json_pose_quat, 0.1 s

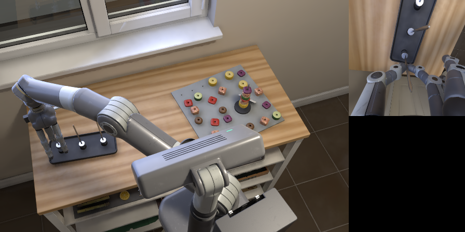R 658 402 997, -8 1 -100, -99 8 8, 0, tips 0 -13 175, 30 97 176, 0 10 177, -30 103 174. Base. Camera -228 314 2266, 48 -26 -84, -48 -88 0
{"arm": {"position": [0.658, 0.402, 0.997], "rotation": [0.027, 0.677, -0.735, -0.032], "gripper": 0.000, "thumb": [0.000, -0.013, 0.175], "index": [0.030, 0.097, 0.176], "middle": [0.000, 0.010, 0.177], "ring": [-0.030, 0.103, 0.174]}, "base": [0.000, 0.000, 0.000]}

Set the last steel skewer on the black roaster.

{"arm": {"position": [0.657, 0.402, 0.990], "rotation": [0.027, 0.675, -0.736, -0.032], "thumb": [0.000, 0.001, 0.169], "middle": [0.000, -0.011, 0.167], "ring": [-0.030, 0.108, 0.170]}}
